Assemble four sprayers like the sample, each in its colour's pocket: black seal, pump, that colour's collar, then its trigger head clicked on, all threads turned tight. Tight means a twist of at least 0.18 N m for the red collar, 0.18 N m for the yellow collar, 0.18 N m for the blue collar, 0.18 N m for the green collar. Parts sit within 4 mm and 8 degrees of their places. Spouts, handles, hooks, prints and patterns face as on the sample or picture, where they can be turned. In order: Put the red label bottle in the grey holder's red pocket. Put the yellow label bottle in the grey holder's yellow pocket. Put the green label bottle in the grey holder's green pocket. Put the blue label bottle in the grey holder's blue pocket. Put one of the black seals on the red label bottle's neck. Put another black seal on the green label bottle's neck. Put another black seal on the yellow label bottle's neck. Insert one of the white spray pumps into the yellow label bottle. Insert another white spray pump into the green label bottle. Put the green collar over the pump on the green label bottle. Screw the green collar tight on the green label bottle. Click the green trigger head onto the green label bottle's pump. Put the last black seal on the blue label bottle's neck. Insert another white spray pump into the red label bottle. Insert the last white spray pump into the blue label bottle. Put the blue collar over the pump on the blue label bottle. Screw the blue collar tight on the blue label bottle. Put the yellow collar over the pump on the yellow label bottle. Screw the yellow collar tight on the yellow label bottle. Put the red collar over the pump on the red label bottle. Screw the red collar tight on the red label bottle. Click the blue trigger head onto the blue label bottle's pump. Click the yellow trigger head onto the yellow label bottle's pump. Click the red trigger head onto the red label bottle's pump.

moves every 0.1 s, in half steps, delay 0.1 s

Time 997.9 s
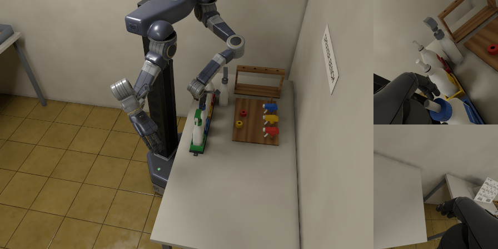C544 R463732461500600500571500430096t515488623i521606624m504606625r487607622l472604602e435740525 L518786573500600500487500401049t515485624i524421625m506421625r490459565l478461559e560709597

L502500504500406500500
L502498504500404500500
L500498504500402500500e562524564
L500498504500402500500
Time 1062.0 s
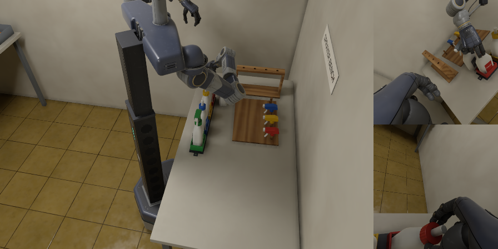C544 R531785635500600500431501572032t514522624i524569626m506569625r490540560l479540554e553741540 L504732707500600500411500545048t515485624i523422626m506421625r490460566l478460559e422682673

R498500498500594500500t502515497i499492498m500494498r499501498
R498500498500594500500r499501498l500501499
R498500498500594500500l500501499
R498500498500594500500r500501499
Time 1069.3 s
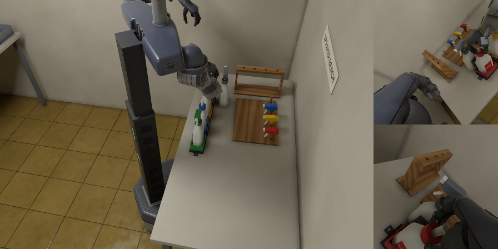C544 R531786635500600500600500504032t515523624i524569626m507569625r490543556l478542551e528746559 L504732706500600500411500545048t515485624i523422626m506421625r490460566l478460559e422682673

R500500498498536500500
R500500498500546500500
R498498498500538500500
R498498498500518500500
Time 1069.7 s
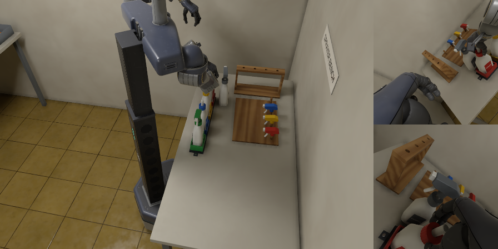C544 R531786635500600500597500474032t515523624i524569626m507569625r490543556l478542551e524741565 L504732706500600501411500545048t515485624i523422626m506421625r490460566l478460559e422682673

hold
hold
R500500496t503511498i499493498m499496499
R498502498t501503500i500498500m500499500
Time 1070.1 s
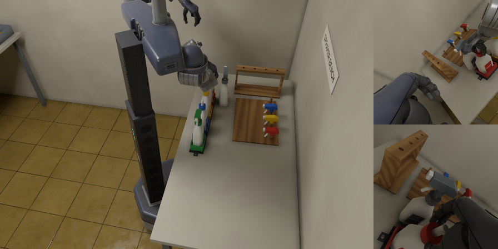C544 R531786635500600500595500470032t515523624i524569626m507569625r490543556l478542551e523740567 L504732706500600500411500545048t515485624i523422626m506421625r490460566l478460559e422682673

Rt500499500i500501500m500501500
R498500498500498500500t500498500i500502500m501502500
R498500496500486500500t500497500i500503500m500504500
R498498496500470500500t500496500i500505500m500505500
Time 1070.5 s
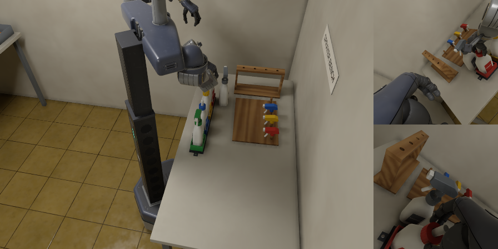C544 R531786635500600500596500472036t515520625i524571626m507571625r490543556l478542551e523740567 L504732706500600500411500545048t515485624i523422626m506421625r490460566l478460559e422682673

R500496496500442500500t500495500i500507500m500506500r500498504l500500503
R500496496502418500500t500497500m500504500r500499504l501498505
R498500494502410500500i499502499r500500505l501498506e547534429
R498500496500408500500r500499504l500499503
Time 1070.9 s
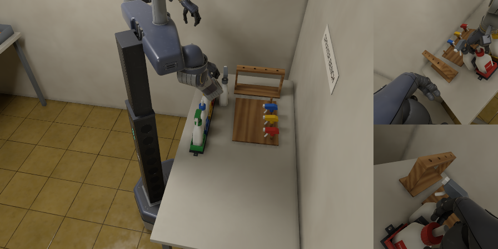C544 R531786635500600500598500520047t515516625i524578626m507577625r490541560l478541555e529746557 L504732706500600500411500545048t515485624i523422626m506421625r490460566l478460559e422682673

R498500498500406500500r500499505l500500502
R498498498500406500500r500498503l500500502
R498498496500408500500r500500502e534508438
R500498496500408500500r500500501
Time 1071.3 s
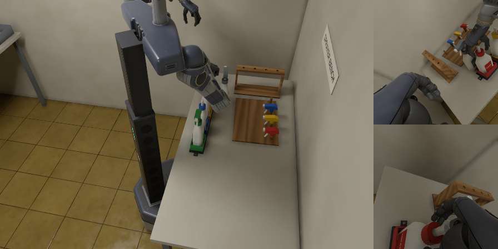C544 R530786634500600500560501580047t515516625i523578625m507578625r490540565l478540558e537752541 L504732706500600500411500545048t515485624i523422626m506421625r490460566l478460559e422682673

R500500496500408500500l501499501
R500500498502406500500
R502498498502406500500
R502498498500408502500
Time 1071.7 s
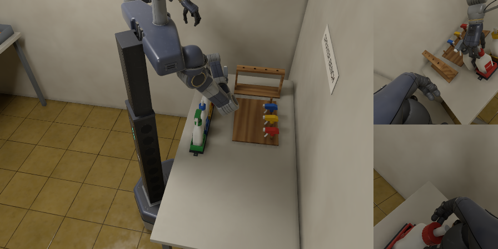C544 R530786634500600500494500600047t515516625i523578625m507578625r490540566l479539559e546750533 L504732706500600500411500545048t515485624i523422626m506421625r490460566l478460559e422682673

R502500498500408502500
R500498498500410500500
R500496498500422500500
R498496500500440502500
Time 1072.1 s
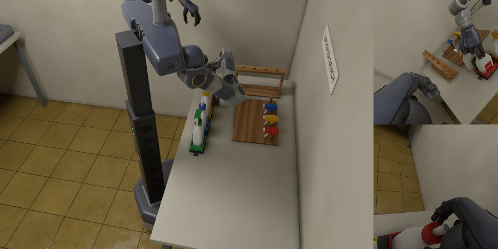C544 R531786634500600500432500574047t515516625i523578625m507578625r490540566l479539559e554741539 L504732706500600500411500545048t515485624i523422626m506421625r490460566l478460559e422682673

R498498498500466502500
hold
hold
hold
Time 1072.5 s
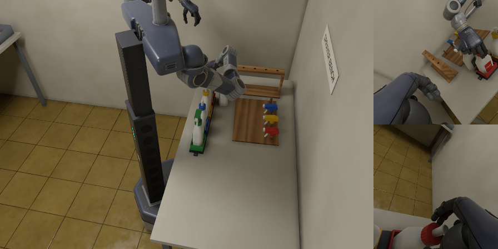C544 R531786634499600500418500558047t515516625i523578625m507578625r490540566l479539559e555737545 L504732707500600500411500545048t515485624i523422626m506421625r490460566l478460559e422682673

Rt500505500i500496500m500496500
Rt500512500i500489500m500488500
Rt500512500i500489500
Rt500507500
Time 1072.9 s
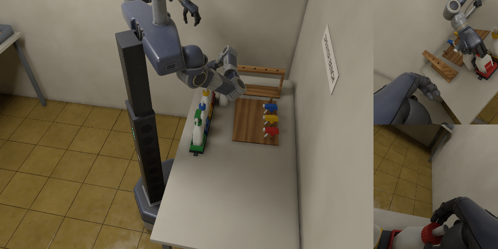C544 R531786634499600500418500558034t515522625i523571625m507571626r490540566l479539559e554737545 L504732706500600500411500545048t515485624i523422626m506421625r490460566l478460559e422682673

Rt501504499i500502500m499500499
Rt501511497i500501499m499498498r500500497l500500498
R500500498500502498500t502515496i499498499m499496497
R498498498502514500500t501512497i499495499m500494498r500500497l501500497
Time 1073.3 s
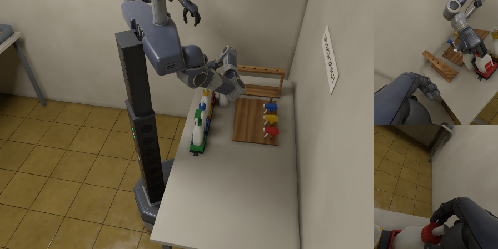C544 R531786634500600500419500558033t515524624i524571625m506572625r490540564l479539558e554737545 L504732706500600500411500545048t515485624i523422626m506421625r490460566l478460559e422682673

R498498498502530500500t501513497i499492498m500490497r500500497e504510476
R498498496500558500500l501501498
R498500496498582500500r500500497l500500498
R498500496500590500500i499493499m500491498l500500498
